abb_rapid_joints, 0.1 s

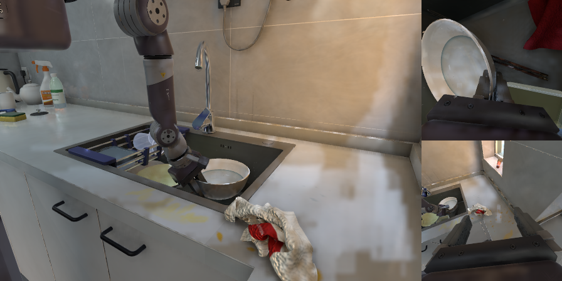R joints -10 3 53 107 113 53 11, 400 40 1150, 33 80 -50, 94 -32 10, 94. L joints 89 74 73 32 150 27 -78, 120 525 716, 24 39 -89, -28 -85 -45, 15. Torso joints 871. Camera 490 -2 1097, -51 80 -33, 84 54 -1
T_ROB_R: MoveAbsJ [-10.2,3.4,53.2,107.1,112.8,52.6,10.6], vmax, fine, tool0;
T_ROB_R: g_MoveTo 94.0;
T_ROB_L: MoveAbsJ [88.6,74.0,73.5,31.9,149.6,26.9,-77.7], vmax, fine, tool0;
T_ROB_L: g_MoveTo 15.2;
Set_torso [871.4];

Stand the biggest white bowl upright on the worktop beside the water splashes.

T_ROB_R: MoveAbsJ [-10.0,3.4,53.3,107.1,112.7,52.7,10.5], vmax, fine, tool0;
T_ROB_L: MoveAbsJ [88.7,70.9,76.3,32.7,150.7,28.9,-79.3], vmax, fine, tool0;
T_ROB_L: g_MoveTo 0.0;
